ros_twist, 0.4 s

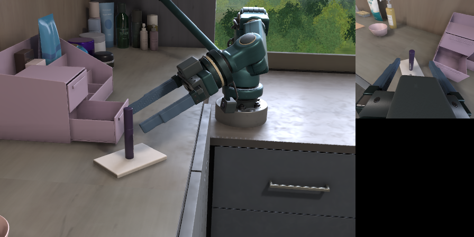R 483 213 82, 83 -30 -46, -34 -94 0, 80. Camera 889 829 369, -58 -73 -37, -79 62 1

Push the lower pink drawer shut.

twist: {linear: {x: -0.073, y: -0.108, z: -0.047}, angular: {x: 0.10, y: 0.15, z: -0.58}}
gripper: {position: 0.080}
